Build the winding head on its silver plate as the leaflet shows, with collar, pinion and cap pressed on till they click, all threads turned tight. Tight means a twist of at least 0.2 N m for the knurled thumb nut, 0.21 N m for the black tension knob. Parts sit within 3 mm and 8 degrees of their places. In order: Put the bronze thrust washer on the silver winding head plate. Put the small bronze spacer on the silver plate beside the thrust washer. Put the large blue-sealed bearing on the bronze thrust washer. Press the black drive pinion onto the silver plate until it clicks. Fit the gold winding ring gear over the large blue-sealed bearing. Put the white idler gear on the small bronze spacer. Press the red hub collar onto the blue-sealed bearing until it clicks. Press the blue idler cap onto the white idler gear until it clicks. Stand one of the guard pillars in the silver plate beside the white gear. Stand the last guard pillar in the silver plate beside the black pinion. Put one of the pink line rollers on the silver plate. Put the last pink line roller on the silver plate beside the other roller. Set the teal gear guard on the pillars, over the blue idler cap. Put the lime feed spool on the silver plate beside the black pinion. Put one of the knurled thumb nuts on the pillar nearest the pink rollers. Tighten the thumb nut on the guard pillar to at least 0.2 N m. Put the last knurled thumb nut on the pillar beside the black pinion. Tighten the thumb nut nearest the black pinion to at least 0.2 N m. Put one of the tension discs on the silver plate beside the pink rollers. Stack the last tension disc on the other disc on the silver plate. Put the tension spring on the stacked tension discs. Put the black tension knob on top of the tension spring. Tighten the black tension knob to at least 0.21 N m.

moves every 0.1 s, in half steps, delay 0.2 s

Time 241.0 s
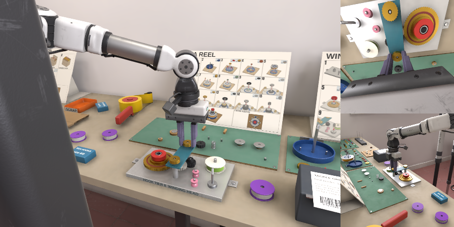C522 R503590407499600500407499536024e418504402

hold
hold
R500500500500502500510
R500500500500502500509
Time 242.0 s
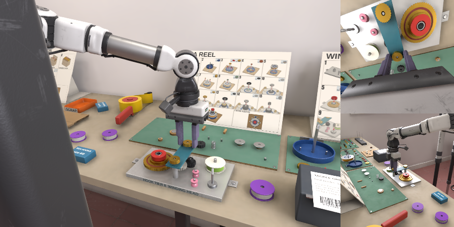C522 R503590407499600500412500548033e418504402

R500488500
R502474500
R513456507
R532450514
R562474529
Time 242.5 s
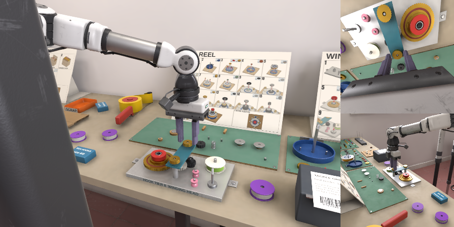C522 R505583408499600500412500548033e418501402

R588508540500498500500
R601530545500496500500
R601536546500496500515
R601536546
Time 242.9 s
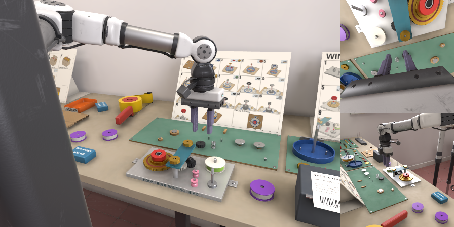C522 R520584415499600500411499547033e433504405

R599536546
R594536541502498498500
R580536536502496498500
R552532525
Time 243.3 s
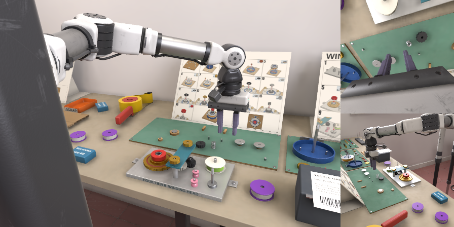C522 R540591424499600499411499545033e455512406

R526528513
R507518505
hold
hold
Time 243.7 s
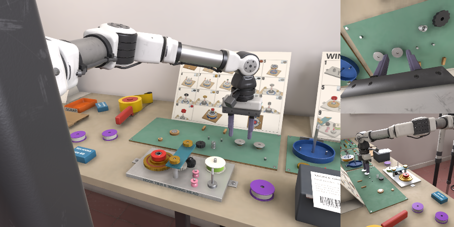C522 R547596427500600500410499544048e463516404

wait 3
R500504500
R500510500
R500520500
R500524500
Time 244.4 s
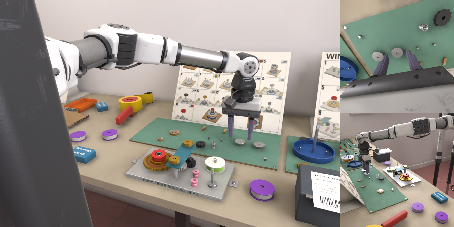C522 R547597427500600500410500544048e463517404

R500522500
R502514500
hold
R500502500
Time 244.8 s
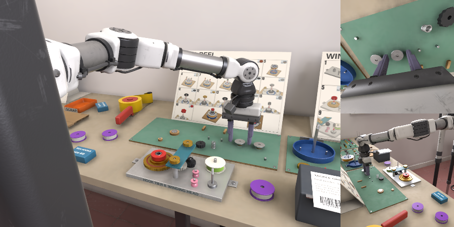C522 R547601427500600500410500544048e464519404

hold
R500500500500498500460
R500500500500498500460
R500500500500500500460
R500500500500500500460
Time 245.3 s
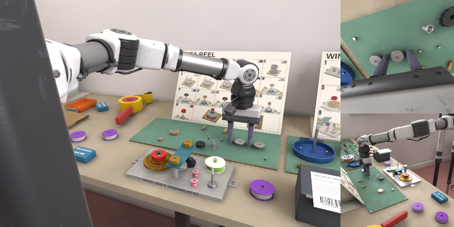C522 R547601427500600500410500544048e464519404

R500500500500500500466
hold
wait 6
R500488500
R498476498500498500500
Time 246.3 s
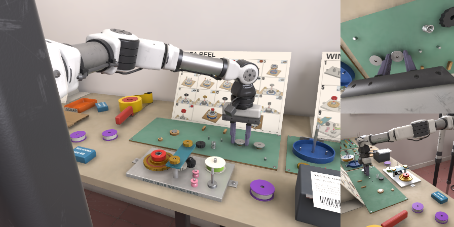C522 R547601427500600500410500544033e464519404

R488464479500488500500
R474460456500478500500
R458464433500468500500
R449472417498462502500
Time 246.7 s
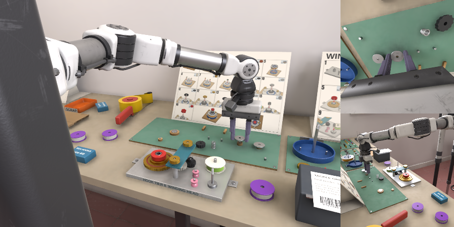C522 R544594422500600501406500534033e459515405

R445478408498456502500
R443480405498454500500
R443480407498452500500
R443482407498452502500
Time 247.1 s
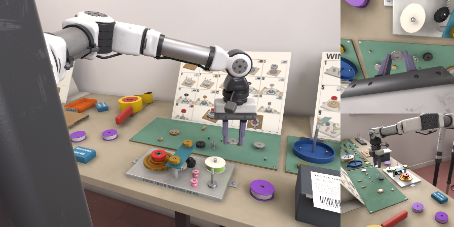C522 R534590405500600501400500508033e447507406

R443482405498452502500
R445482406498454502500
R448484414498456500500
R455490428500460500500
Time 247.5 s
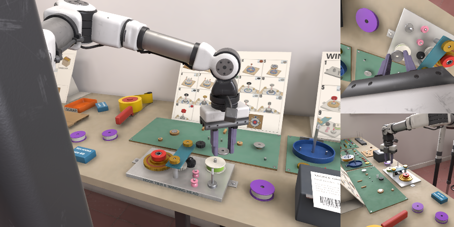C522 R523587386500600500403500475033e439500405

R472506454500468502500
R490516480498478502500
R499516494498488500500
hold
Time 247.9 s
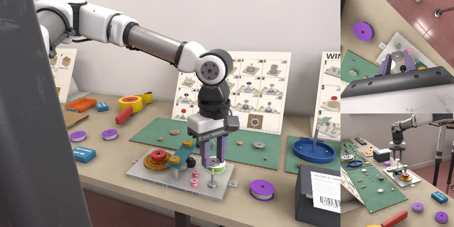C522 R516587376500600500411500453033e436498405

hold
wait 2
R500502500
R498504500
R500508500
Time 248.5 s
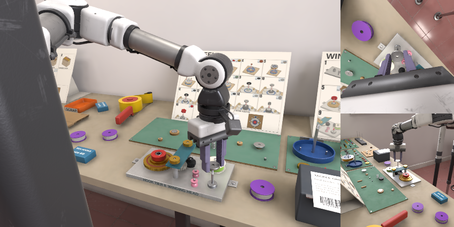C522 R516588376500600500412500452033e436499405

R500510502
R500512500
R500508500
hold
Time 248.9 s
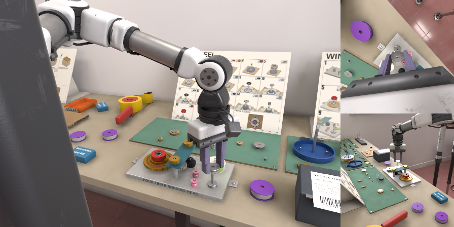C522 R516589376500600500412500452033e437500405

R500500500
hold
hold
R500504500
R500510500
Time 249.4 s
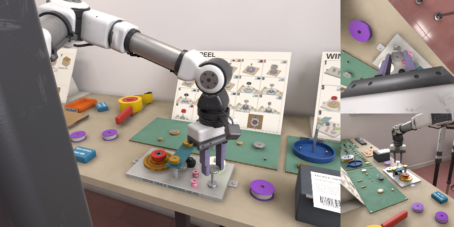C522 R516590376500600500412500452033e437500405

R500520500
R500528500
R500534500
R500536500
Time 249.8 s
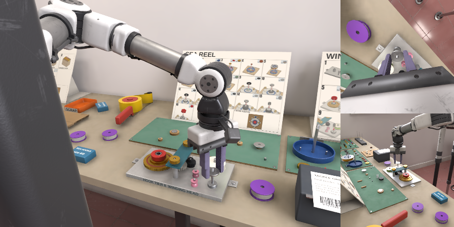C522 R516594376500600500412500452033e438502405

R500530500
R500518500
R500508500
hold
